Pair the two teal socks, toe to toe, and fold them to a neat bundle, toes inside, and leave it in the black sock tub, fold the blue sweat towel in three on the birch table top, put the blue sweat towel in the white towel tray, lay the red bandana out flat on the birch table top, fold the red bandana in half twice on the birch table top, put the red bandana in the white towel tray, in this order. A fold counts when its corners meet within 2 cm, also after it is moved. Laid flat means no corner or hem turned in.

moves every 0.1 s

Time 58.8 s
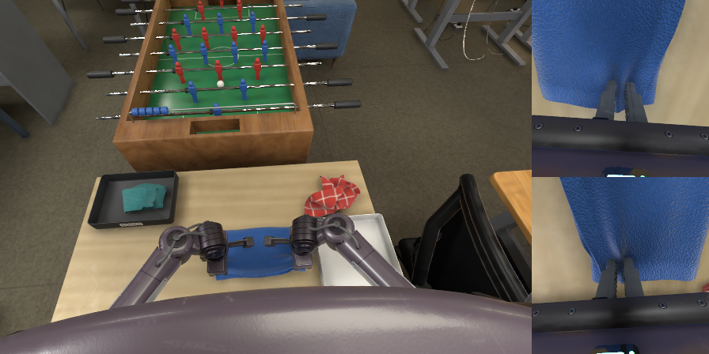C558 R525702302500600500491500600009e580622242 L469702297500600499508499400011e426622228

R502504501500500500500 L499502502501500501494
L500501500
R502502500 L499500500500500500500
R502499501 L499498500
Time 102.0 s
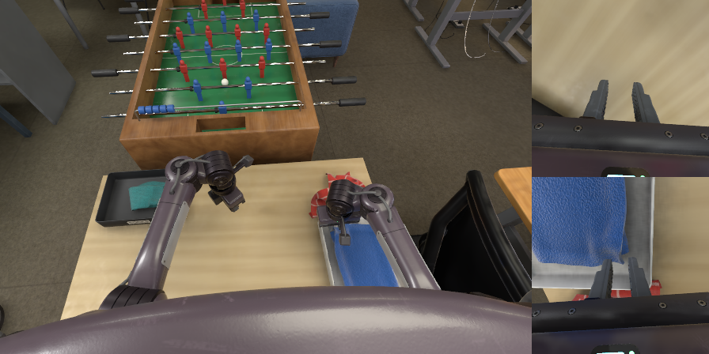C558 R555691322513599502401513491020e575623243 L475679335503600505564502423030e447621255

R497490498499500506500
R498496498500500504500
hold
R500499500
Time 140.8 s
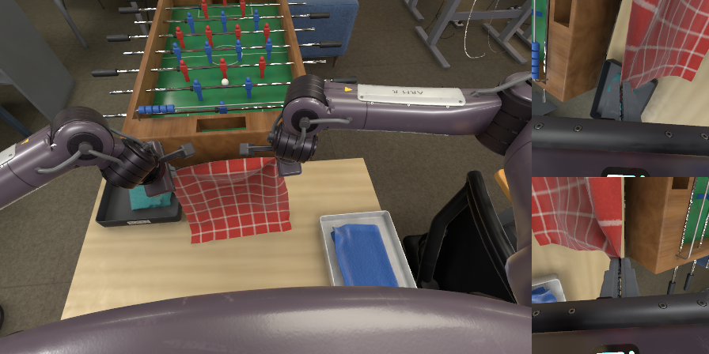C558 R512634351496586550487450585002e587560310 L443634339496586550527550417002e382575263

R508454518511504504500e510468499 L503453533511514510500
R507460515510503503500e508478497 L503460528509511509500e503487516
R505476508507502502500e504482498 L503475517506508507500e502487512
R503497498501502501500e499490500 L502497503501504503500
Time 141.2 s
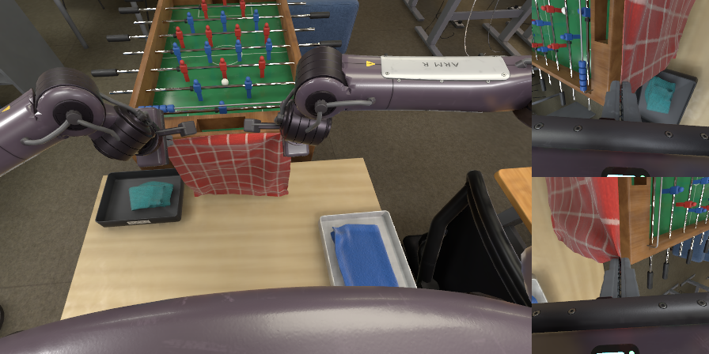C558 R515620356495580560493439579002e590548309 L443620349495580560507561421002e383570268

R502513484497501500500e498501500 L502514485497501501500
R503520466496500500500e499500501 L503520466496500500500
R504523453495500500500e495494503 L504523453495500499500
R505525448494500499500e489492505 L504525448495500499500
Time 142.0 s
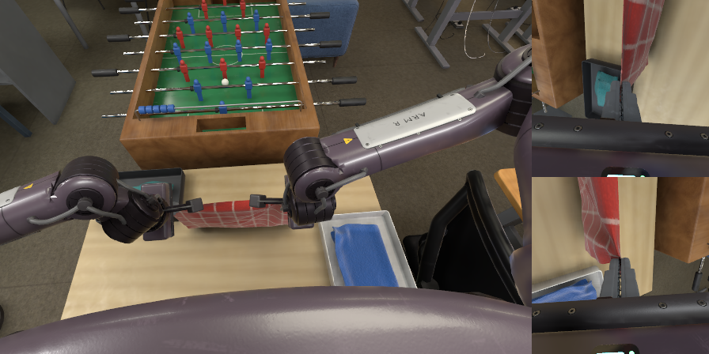C558 R518646320496589546492454588002e584552312 L447646313496589546508546412002e379573256

R505540454493500500500 L505540453493500499500
R504539453493500500500 L504539452493500500500
R504540452493500499500e494538496 L504540453493500500500
R505540454493500499500e495537493 L504540454494500499500
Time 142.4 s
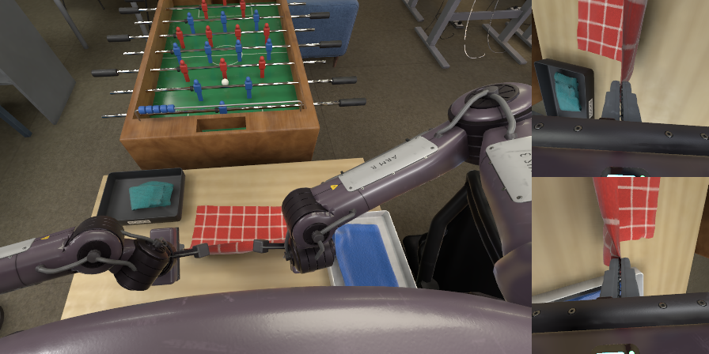C558 R520664300497593537492463593002e580566312 L449664293497593536508537407002e377576248

R505540455494500500500e493531492 L505540455495500499500
R504540456495500500500 L505540457496500499500
R504540456496500500500 L504540457496500500500
R504539457497500500500 L504540457497501500500
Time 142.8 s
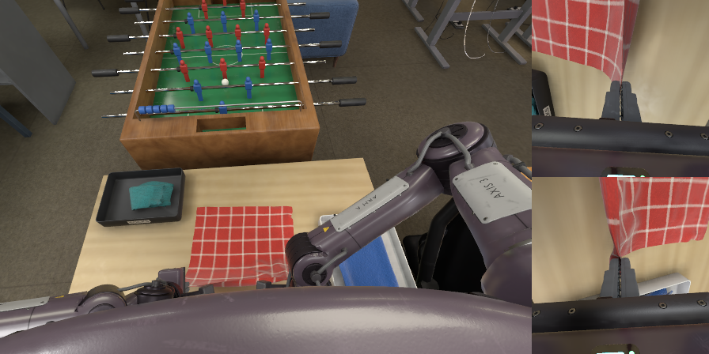C558 R522682281498595530491470595002e576581308 L450682274497595530509530405002e378579243

R504538458497500500500e494529487 L504539458498500499500
R504537458496500500500e490526487 L504537459498500499500
R504532461497500500520e484520491 L504532462498500500520
R504524466e483517492 L504524467
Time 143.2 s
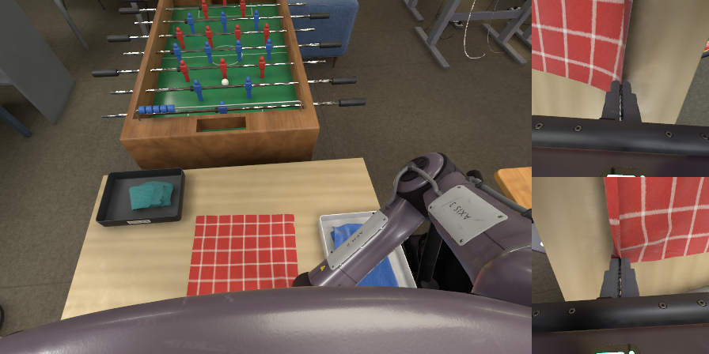C558 R523698264498596527491473596002e571593302 L452698257498596526509527404002e383588244

R503517473 L503517474499500500500
R502510482 L502510482
R502505491 L501505490
R501501496
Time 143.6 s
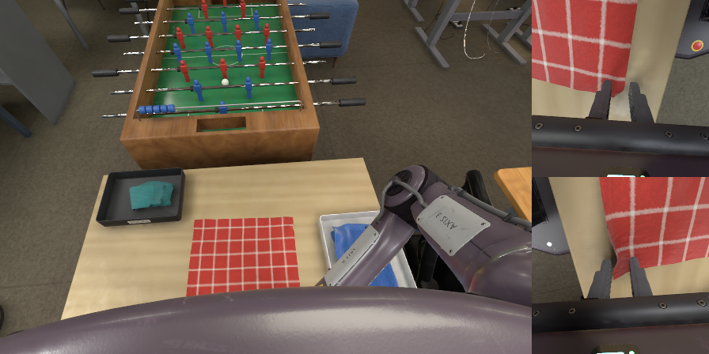C558 R524702257498596526491473596022e567598300 L452702250498597526509526404022e385593244

R501497497 L501497498
R501492494 L502491495
R501485491 L502484491
R501477489 L502477489
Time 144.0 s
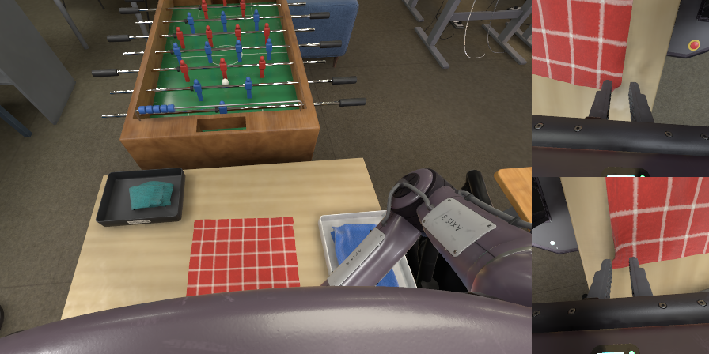C558 R524697254498597526491474596022e570598298 L453697248498597526509526404022e385592243

R501476490 L501476490e494493491
R502481494 L501480494e495494490
R501487499 L501487498e497497494
Le499499497
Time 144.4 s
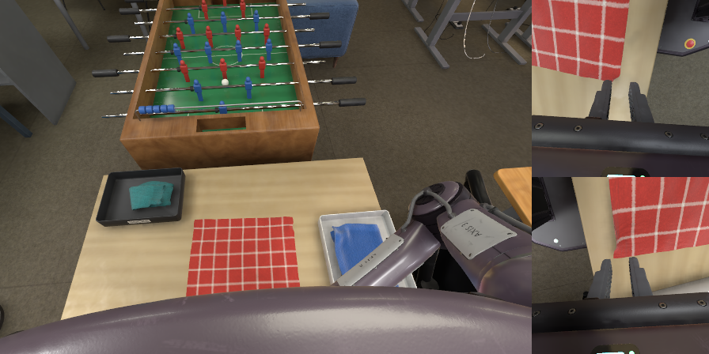C558 R524689253498597526491474596022e578601294 L452689246498597526509526404022e382590240

hold
hold
hold
L504504505496500499486
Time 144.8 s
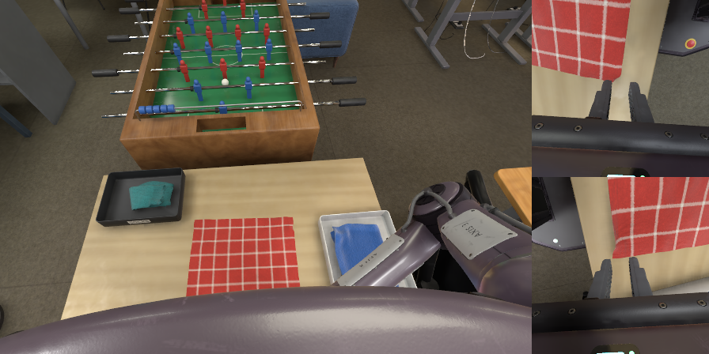C558 R524689253498596526491474596022e579601293 L453690246498597525508525403022e383590239

L505509512492500499478
R501500499 L503510516491500499500e495493494
L502511516491500499500e500501491
L501511514491500500500e505508496
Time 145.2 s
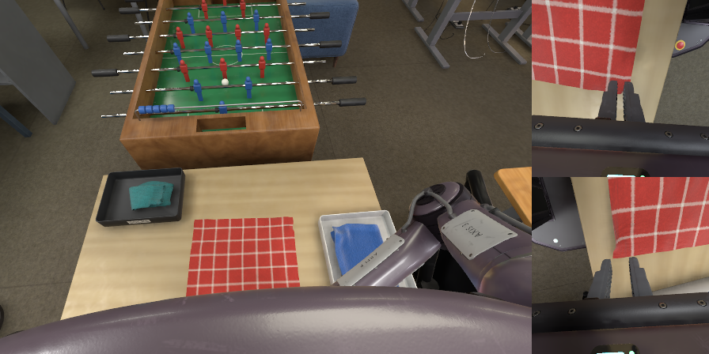C558 R524689253498597526491474596022e579601293 L454695253500599512509512401000e381588237

L502511513491500500500
L501514510491500500500
L499517505493500500500
L497515499496500500500
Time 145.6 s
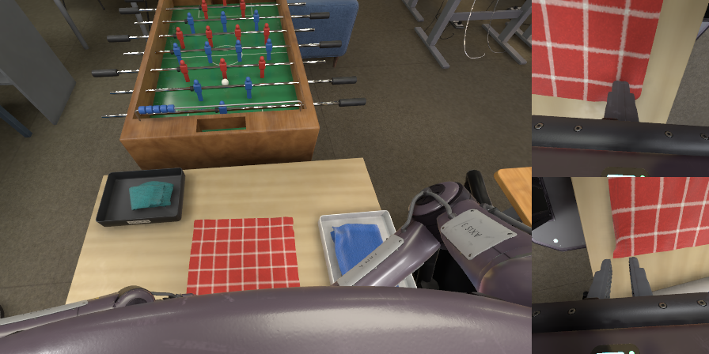C558 R524690253498597526491474596022e579601293 L454701257500600501509501400000e385593239

L495510493
L492504488
L489501485
L488500485
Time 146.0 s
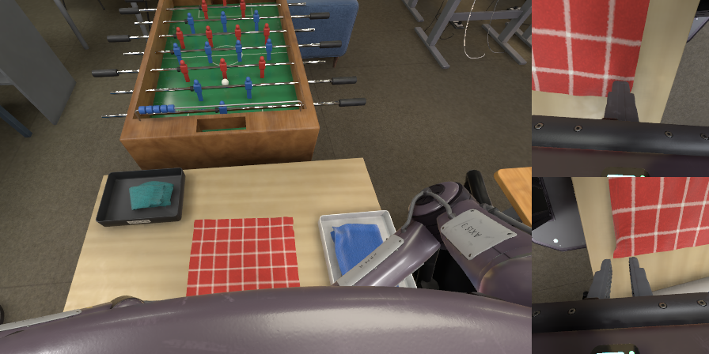C558 R524690253498596526491474596022e579601293 L450703253500600500509500400000e384592238

L488500484500500500516
L489496486
L491490488500500500528
L494482491
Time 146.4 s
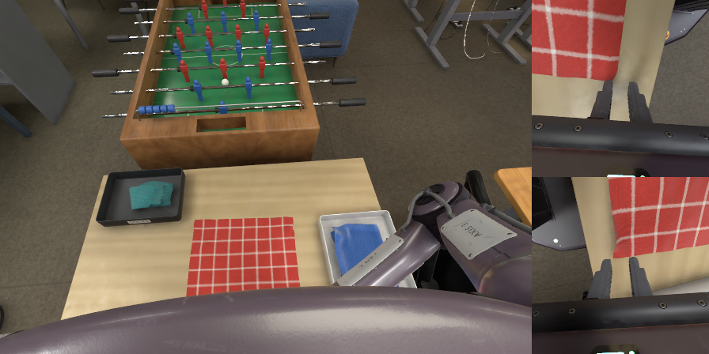C558 R524690253498597526491474596022e579601293 L445700247500600500509500400026e380586235

L496475493
L498475496
L500481498
L501488499
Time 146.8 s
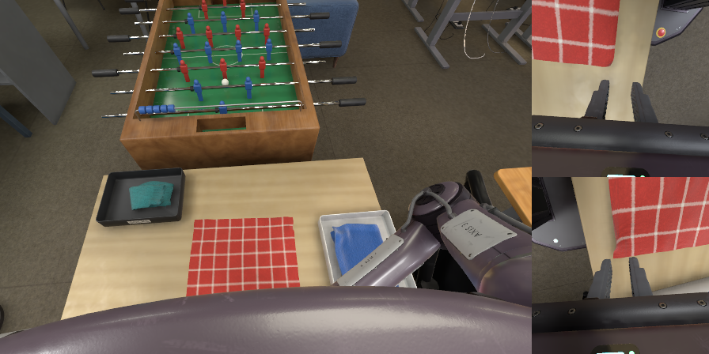C558 R524690253498596526491474596022e579601293 L444691246500600500509500400028e377579233

hold
hold
L501501500500501500486
L503503502
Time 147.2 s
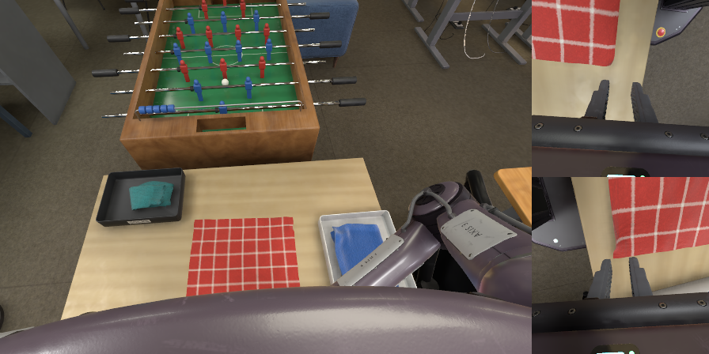C558 R524690253498596526491474596022e579601293 L444691246500600500509500400028e377579233

L507507506500500500472
L511512512
L514517516
L514519515
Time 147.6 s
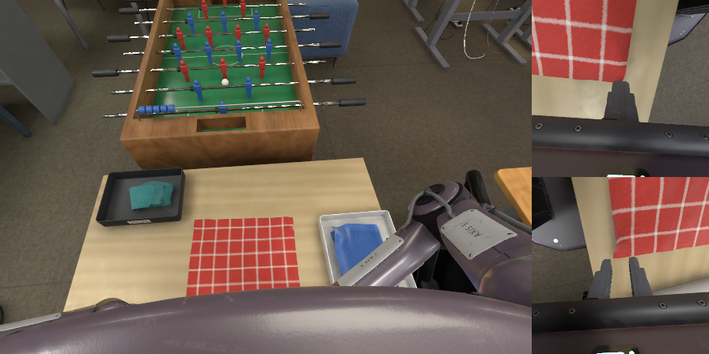C558 R524690253498597526491474596022e579601293 L449697252500600500509500400000e380586236

L511519511
L505516504
L499512497
L494506492
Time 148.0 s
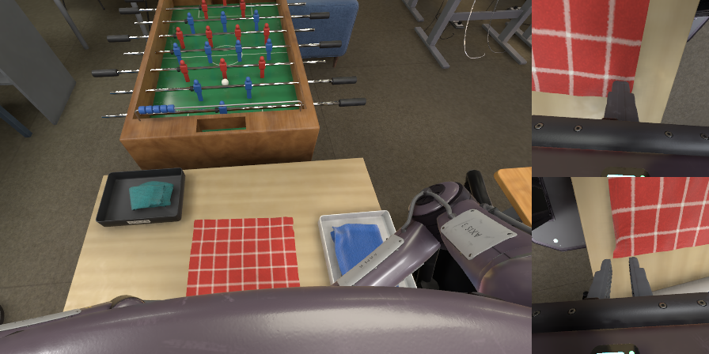C558 R524690253498596526491474596022e579601293 L450704253500600500509500400000e384592237

L492502490
L493501491
L495501493
L497501495
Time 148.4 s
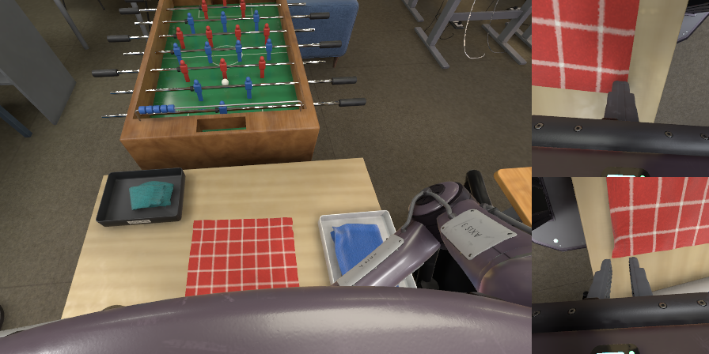C558 R524690253498596526491474596022e579601293 L447704250500600500509500400000e382590236

L499501497
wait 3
L500500498500500500518
L500495498
L501488497500500500530
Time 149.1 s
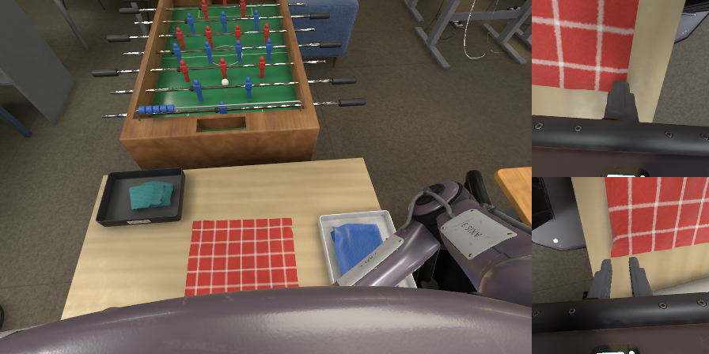C558 R524690253498596526491474596022e579601293 L447703250500600500509500400000e382589236

L501479497
L501472496
L501476497
L501484498
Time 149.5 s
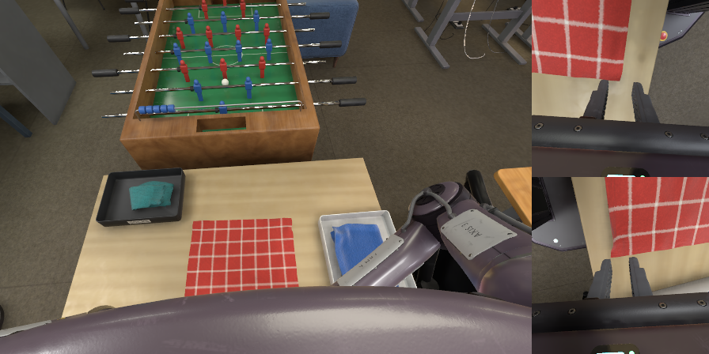C558 R524690253498596526491474596022e579601293 L447693249500600500509500400030e379583234

L501492498
hold
L501499499
hold
R501499501500500500508 L501499501
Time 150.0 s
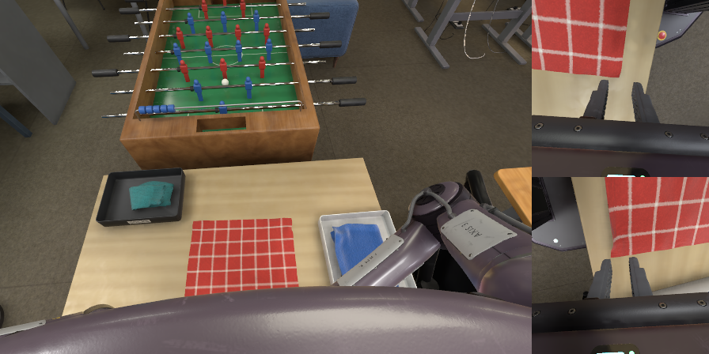C558 R524690253498596526491474596022e579601293 L447691248500600500509500400030e378582234

R500497508499500500500 L501496508
R499496518498500500500 L501492518
R499495533496501500500e508479515 L502490534e504507517
R498494546495501500500e509472520 L501490547499501500500
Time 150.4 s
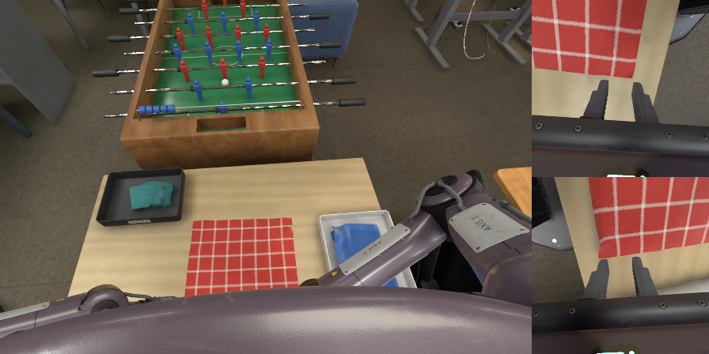C558 R523688262498597523492477597030e582596297 L447689257501600501509500400030e379583238

R497496553495501500500e511470517 L501494554
R497499555494501500500e510473513 L501498555499501501500
R496500554494501500500e506477511 L502499555499501501500
R497499553494501500500e503481509 L502499554499501500500
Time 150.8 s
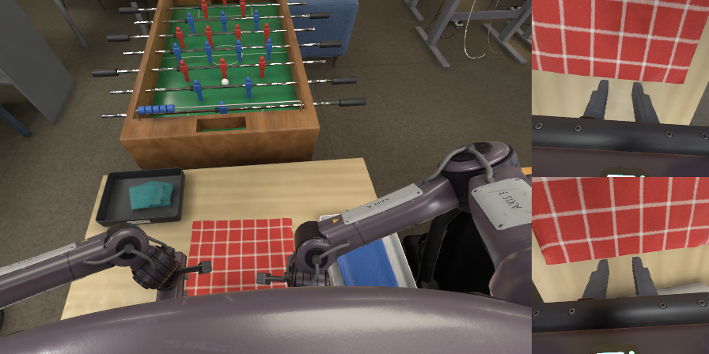C558 R522687285499599514493486599030e585584302 L447687281500600499507499400030e385590249

R496499554494501500500e499484509 L501499555
R496500555495501500500e494487509 L501499556500501500500
R496500555495501500500 L501500556
R496502554494501499500 L501501555499501500500
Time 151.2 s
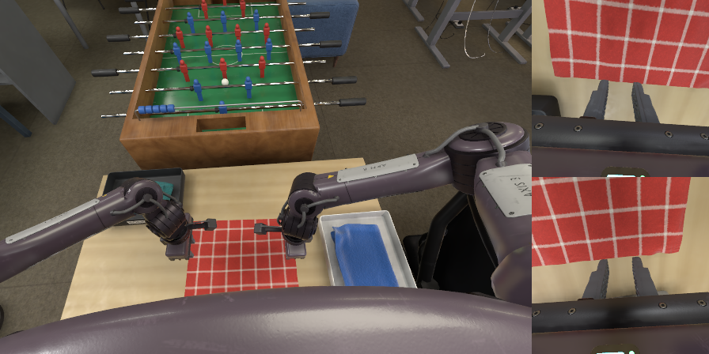C558 R519687309499600505495495600030e584578306 L447687306501600498506498400030e393594262

R497507551494501499500 L502507552
R497512547495501500500 L502512548500501500500
R498513535497500500500 L501512536
R499510522499500500500 L500509523501501501500
